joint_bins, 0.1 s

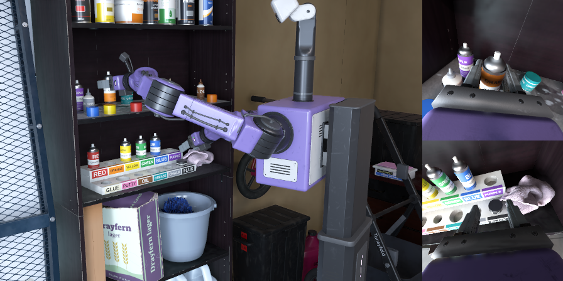R joints 79 36 91 116 -18 117 55, 572 -115 978, 82 -23 -52, -27 -96 0, 59. L joints 120 39 70 89 23 47 68, 741 161 1248, 99 -11 -12, -11 -99 0, 45. Torso joints 728. Base. Camera -499 1412 1422, 52 -83 -22, -85 -53 0

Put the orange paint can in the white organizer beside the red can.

140 127 129 135 132 140 122 160 136 138 127 144 133 134 123 95 127 128 128 128
